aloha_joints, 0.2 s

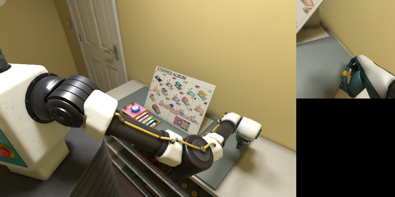R joints 7 54 61 62 -43 -13, 402 -665 865, 0 -1 -100, 97 -26 0, 5, tips 18 32 106, 18 60 108, 7 44 64, -10 42 58, -21 41 52. Torso joints 440. Base. Camera -269 -469 1558, 78 28 -56, 28 -96 -8
[0.119, 0.945, 1.059, 1.084, -0.748, -0.221, 0.05, 0.018, 0.032, 0.106, 0.018, 0.060, 0.108, 0.007, 0.044, 0.064, -0.010, 0.042, 0.058, -0.021, 0.041, 0.052, 0.440, 0.000, 0.000, 0.000]

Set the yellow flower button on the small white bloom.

[-0.042, 1.055, 1.330, 1.080, -0.758, -0.018, 0.02, 0.018, 0.033, 0.105, 0.019, 0.056, 0.106, 0.007, 0.045, 0.065, -0.010, 0.042, 0.058, -0.021, 0.040, 0.052, 0.440, 0.000, 0.000, 0.000]
